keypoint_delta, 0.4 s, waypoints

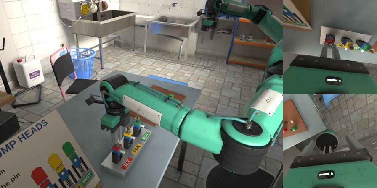R 419 325 1254, 0 100 0, 66 0 75, 110. L -72 506 551, 0 100 1, 43 -1 90, 15. Camera 642, 2 50 86, 100 -3 0

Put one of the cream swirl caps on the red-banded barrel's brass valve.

R500500500 L500501500504501509495501490
